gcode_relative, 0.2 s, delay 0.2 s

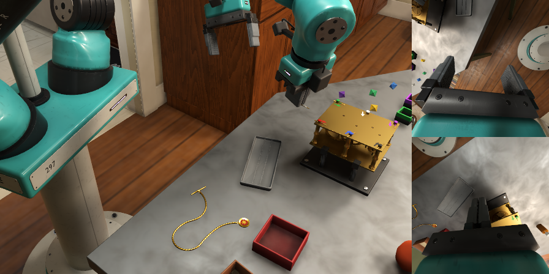R 648 51 125, -13 19 -97, 53 84 9, 1. L 469 172 142, 37 -40 -84, -92 -4 -38, 94. Camera 738 -626 564, -30 71 -64, 92 39 1

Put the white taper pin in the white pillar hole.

T1 G91 G1 X32.0 Y22.2 Z0.4 A7.0 B-0.2 C-16.8 S0.0
